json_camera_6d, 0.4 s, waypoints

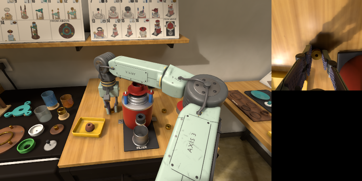R -118 91 657, 0 82 58, 100 -2 3, 23. Base. Head -1 35. Camera 475, 0 -82 -57
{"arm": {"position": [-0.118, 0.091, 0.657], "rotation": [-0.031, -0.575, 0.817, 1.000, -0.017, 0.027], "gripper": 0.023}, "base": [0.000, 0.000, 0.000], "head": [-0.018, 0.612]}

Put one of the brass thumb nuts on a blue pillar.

{"arm": {"position": [-0.104, -0.026, 0.575], "rotation": [-0.089, -0.575, 0.814, 0.996, -0.054, 0.072], "gripper": 0.014}, "base": [0.000, 0.000, 0.000], "head": [-0.020, 0.611]}
